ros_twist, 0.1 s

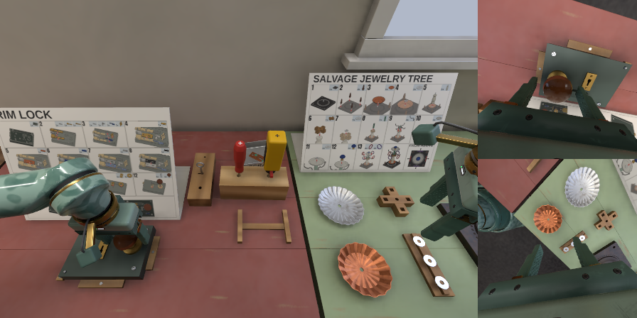R 340 -323 226, 0 1 -100, 89 -46 0, 60. L 365 256 71, 1 0 -100, 0 100 0, 76. Base. Head 0 48. Camera 164 0 565, 67 0 -74, 0 -100 0

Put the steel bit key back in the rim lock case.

right_twist: {linear: {x: 0.000, y: 0.000, z: 0.000}, angular: {x: 0.00, y: 0.00, z: 0.00}}
right_gripper: {position: 0.060}
left_twist: {linear: {x: -0.006, y: 0.000, z: 0.056}, angular: {x: 0.00, y: 0.00, z: 0.00}}
left_gripper: {position: 0.076}
cmd_vel: {linear: {x: 0.000, y: 0.000}, angular: {z: 0.00}}
head: {pan: 0.00, tilt: 0.00}
